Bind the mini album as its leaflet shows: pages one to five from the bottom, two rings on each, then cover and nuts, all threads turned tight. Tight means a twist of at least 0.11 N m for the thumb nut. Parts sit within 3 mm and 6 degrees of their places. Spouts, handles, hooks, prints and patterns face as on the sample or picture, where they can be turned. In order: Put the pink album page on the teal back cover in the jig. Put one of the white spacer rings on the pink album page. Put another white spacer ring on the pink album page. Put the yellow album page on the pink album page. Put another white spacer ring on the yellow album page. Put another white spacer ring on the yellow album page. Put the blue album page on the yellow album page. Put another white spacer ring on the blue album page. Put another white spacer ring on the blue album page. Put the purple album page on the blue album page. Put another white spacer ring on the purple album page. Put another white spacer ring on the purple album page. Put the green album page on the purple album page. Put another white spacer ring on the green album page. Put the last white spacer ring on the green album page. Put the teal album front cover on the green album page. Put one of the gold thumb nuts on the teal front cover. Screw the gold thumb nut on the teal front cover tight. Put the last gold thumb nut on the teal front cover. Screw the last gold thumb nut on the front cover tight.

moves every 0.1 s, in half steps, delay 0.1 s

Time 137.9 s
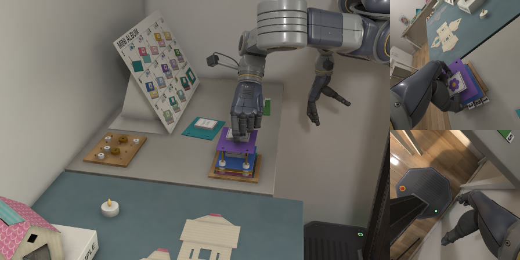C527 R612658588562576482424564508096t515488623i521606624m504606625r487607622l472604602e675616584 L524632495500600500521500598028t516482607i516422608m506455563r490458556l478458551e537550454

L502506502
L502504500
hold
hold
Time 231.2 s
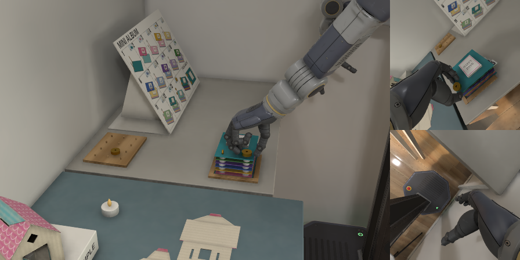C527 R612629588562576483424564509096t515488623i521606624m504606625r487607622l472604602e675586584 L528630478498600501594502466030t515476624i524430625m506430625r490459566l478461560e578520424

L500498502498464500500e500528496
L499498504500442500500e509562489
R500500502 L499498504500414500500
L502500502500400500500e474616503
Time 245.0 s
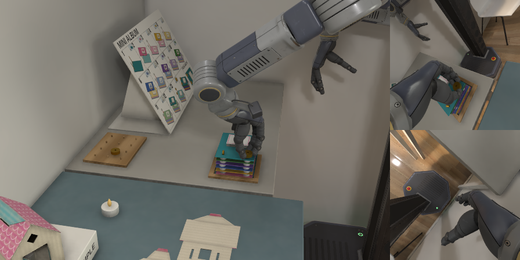C527 R612629588562576483424564509096t515488623i521606624m504606625r487607622l472604602e675586584 L528631477502600501415502447016t516469623i524438626m505438625r490457556l478458551e550533437

L497502506500604502500e446502551
L499502506502604502500
L499502506500604500500e464506539
Re500498500 L499502506500600500500e474506531
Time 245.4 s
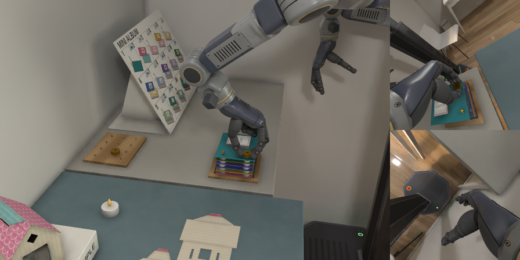C527 R612629588562576482424564508096t515488623i521606624m504606625r487607622l472604602e675586584 L527631477502600500403502523016t516469623i524438626m505438625r490457556l478458551e540533446

L501500506500584502500
L503498506500562502500t499490497i499506498m501506498
L501498506500534500500t500496499i500502499m500502499
Lt500501500i500499500m500499500
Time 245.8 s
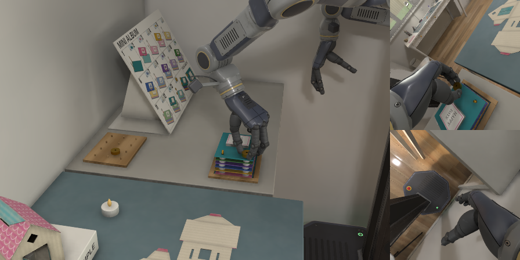C527 R612629588563576482424564508096t515488623i521606624m504606625r487607622l472604602e675587584 L527631477501600498430502572016t516469624i524438626m506438625r490457556l478458551e537531451

Lt500502500i500498500m499498500
Lt500503500i499497500m500497500
L502500502t500504500i500496500m500496500
Li499494500m501495500r500502504l500501501
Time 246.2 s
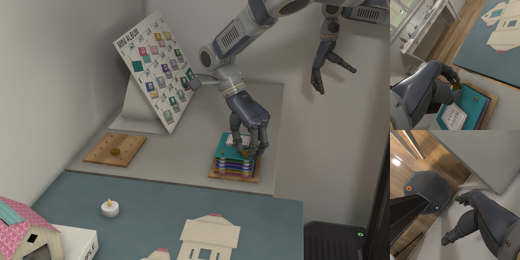C527 R612629588562576482424564508096t515488623i521606624m504606625r487607622l472604602e675587584 L527631477502600498432502573022t516471624i524435626m505435625r490457556l478458551e537531451

Lt500503501i500495500l501502505
Li500498500r500502507l500501504
Lt499502501r500500504l500501503
L502498500500496500500r500500502l500500502
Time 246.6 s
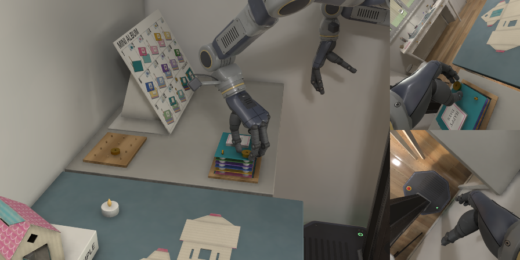C527 R612629588562576482424564509096t515488623i521606624m504606625r487607622l472604602e675586584 L527631478502600498431502573030t515475624i524430626m506430625r490459561l478460555e537531451

L502496500500476500500r500500502
L502496500500452500500r500500502l501500502
L502498500500424500500
L502498500500406502500r500500502l500500502
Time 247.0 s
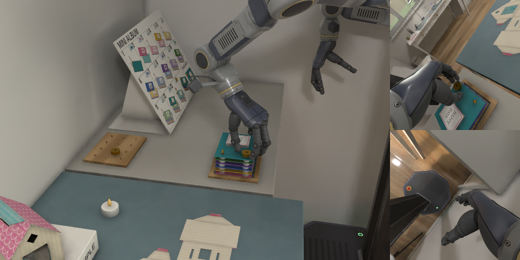C527 R612629588562576482424564508096t515488623i521606624m504606625r487607622l472604602e675586584 L527630477502600499415502553031t515476625i524430626m506430625r490459564l478460557e539533448

L500498498500398502500l500500502
L502498498502396500500
L502498498502396500500r500501501
L502498500500398500500
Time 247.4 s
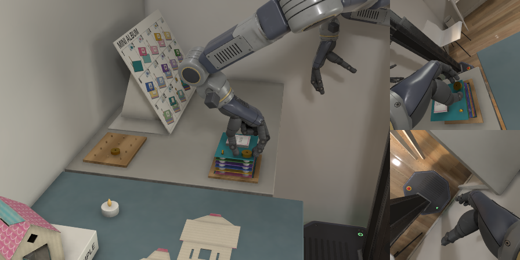C527 R612629588562576482424564509096t515488623i521606624m504606625r487607622l472604602e675586584 L527630477502600501403502477031t515476625i524430626m506430625r490459565l478460559e550537437

L504500500500398500500
L504498500500398500500
L504498500500398500500
L504498501500398502500e600498457
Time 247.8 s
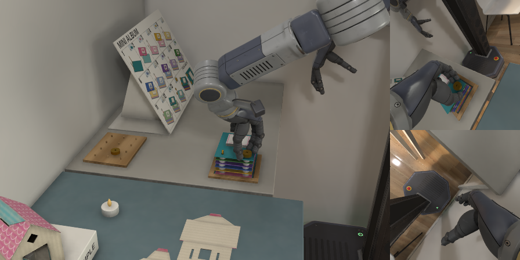C527 R612629588562576482424564509096t515488623i521606624m504606625r487607622l472604602e674587584 L527630477502600502447502415031t515476625i524430626m506430625r490460566l478460559e567537426

L504498501500396502500
L504498501500396500500
L504498501500398500500
L504498503500398500500
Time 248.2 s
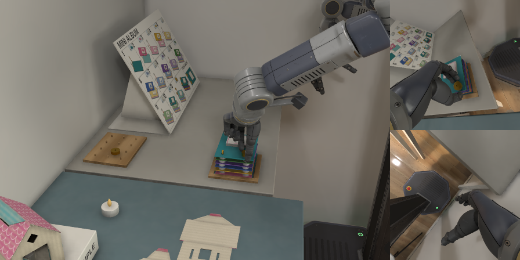C527 R612629588562576483424564509096t515488623i521606624m504606625r487607622l472604602e675586584 L527630477500600502524502403031t515476625i524430626m506430625r490460566l478460559e586533420

L502498504498404500500
L501498506500410502500
L497496504500426504500e444446523
L498498500498444502500e467480512
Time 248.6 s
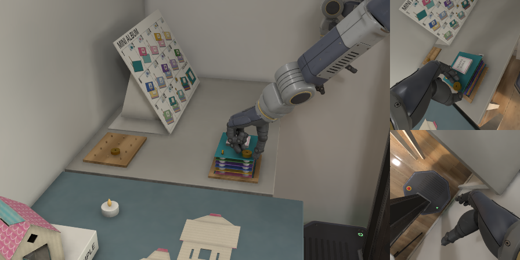C527 R612629588562576483424564509096t515488623i521606624m504606625r487607622l472604602e675586584 L528630478499600502581502442031t515476625i524430626m506430625r490460566l478460559e580519424

L500500498498454500500e484504504
L502500500500458500500e494518499
L502498500500460500500e500524496
L498498502498444500500e510556487
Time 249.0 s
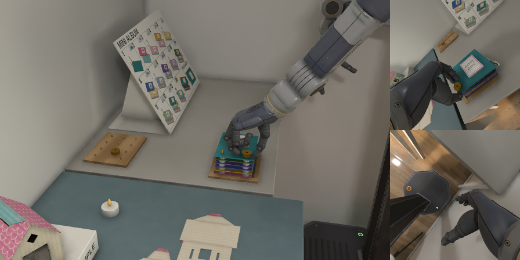C527 R612629588562576483424564509096t515488623i521606624m504606625r487607622l472604602e674587584 L528630477498600501596502473031t515476625i524430626m506430625r490460566l478460559e579521424

L499500504498418500500
L502500504500400500500
L500500502500396500500
L498498502498396500500
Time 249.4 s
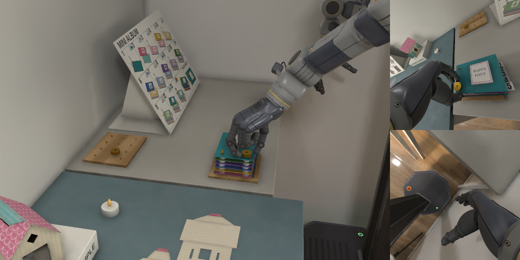C527 R612629588562576482424564509096t515488623i521606624m504606625r487607622l472604602e675587584 L528630477498600500593502536031t515476625i524430626m506430625r490460566l478460559e577545423

L498498502498396500500e450626549
L500500504498396500500e445606559
L498500502498396500500
L498500502498406500500e458558552
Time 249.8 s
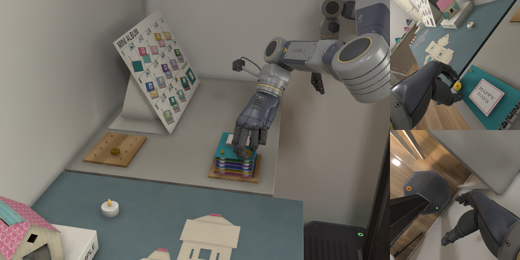C527 R612629588562576483424564509096t515488623i521606624m504606625r487607622l472604602e675586584 L528630477500600499541501591031t515476625i524430626m506430625r490460566l478460559e568570434

L500500502498426500500e441494529
L498496500498454502500e451472514
hold
L500498502500496500500
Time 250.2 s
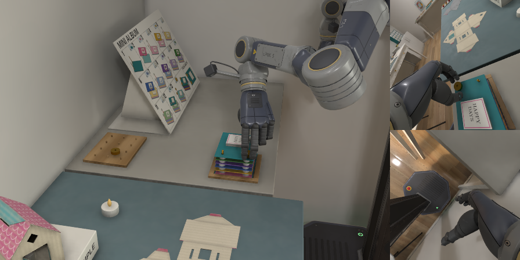C527 R612629588563576482424564508096t515488623i521606624m504606625r487607622l472604602e675587584 L527630478500600498495502600031t515476625i524430626m506430625r490460566l478460559e559568439

L502500500
hold
hold
L502502502
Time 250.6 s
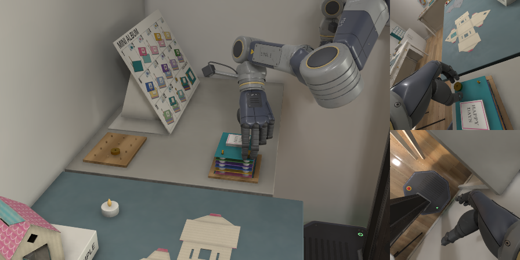C527 R612629588562576482424564509096t515488623i521606624m504606625r487607622l472604602e675587584 L527630477500600498494502600031t515476625i524430626m506430625r490460566l478460559e559569439

L502504502t500494500i500505500m500504500
Lt500493500i500506500m500505500
Li500506500m500505500
Lt500495500i500505500m500505500
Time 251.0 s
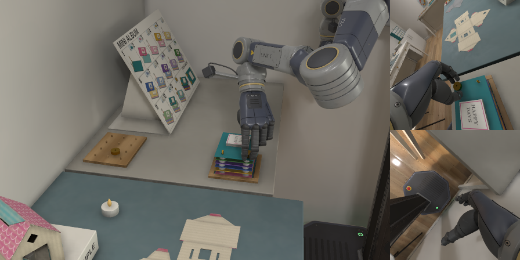C527 R612629588562576482424564509096t515488623i521606624m504606625r487607622l472604602e675587584 L527630478500600498494502600022t515471625i524435626m506434625r490460566l478460559e559569439

Lt500497499i500503499m500501500
Lt501493498i499504499m500502499r500500498l501500499
L502500502500504500500t501489497i499506498m500503498r500500497l501500497
L502500502500524500500t501489497
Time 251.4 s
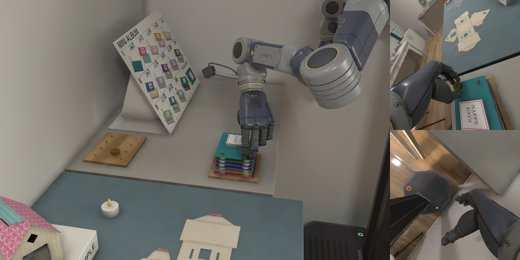C527 R612629588562576482424564509096t515488623i521606624m504606625r487607622l472604602e675587584 L527631478500600498495502600018t515469624i524436626m506436625r490460565l479460558e559569439

L502500500500550500500t501489497i499507498m500504499r500500497e499458478
L502500500500576500500r500500497l500500498
L502500500500594500500m500504499l500500498e513414458
L502500498500602500500m500504498r500500497l500499498e519394459
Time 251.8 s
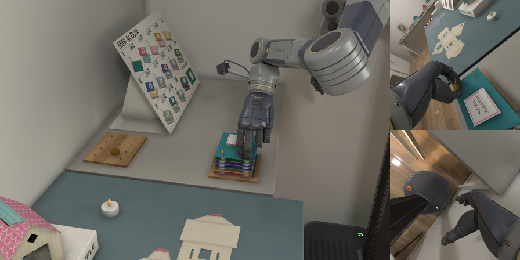C527 R612629588562576482424564508096t515488623i521606624m504606625r487607622l472604602e674587584 L528631478499600498547502588016t515468624i524437626m506436625r490460561l479460555e560556432

L502500498500602500500t501489496l501499498
L502502500502602500500t501487496i498507498m500504498r500499497l500499498e581426454
L500500500502604500500t501485495m500505498l500499498e619448451
L500500500502604502500t501485495i498508497r500499498l500500498
